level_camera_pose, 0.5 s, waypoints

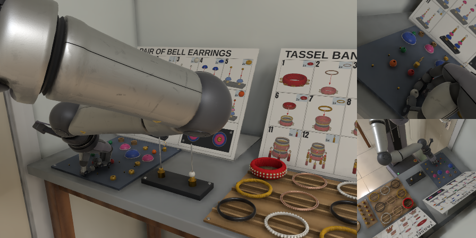R -218 340 703, -22 97 13, 50 0 87, 4, tips 15 27 90, 15 51 92, 6 37 62, -8 34 55. Base. Camera 1143, -1 29 96, 100 3 0
R445585426478597513550500587004t500500500i500500500m500500500r500500500 B500500500

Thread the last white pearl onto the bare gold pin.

R445585426478597513550500587002t500500499i500496499m500500497r500500497
